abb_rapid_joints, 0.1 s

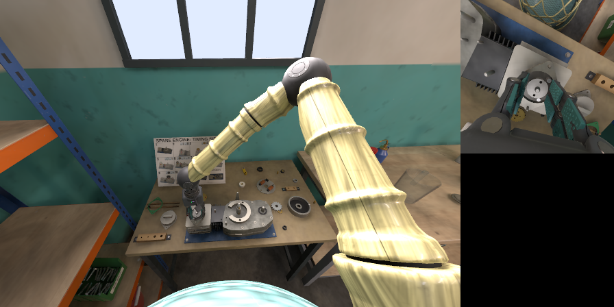R joints 117 4 49 115 -76 -45 87, 552 122 916, 0 1 -100, -14 99 1, 42. Torso joints 714. Camera 136 -7 1576, 79 -6 -61, -7 -100 0
MoveAbsJ [117.0,4.0,48.9,114.8,-75.9,-45.1,86.8], vmax, fine, tool0;
g_MoveTo 42.2;
Set_torso [714.1];

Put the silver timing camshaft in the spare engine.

MoveAbsJ [117.0,4.0,48.9,114.8,-76.0,-45.1,86.8], vmax, fine, tool0;
g_MoveTo 52.2;
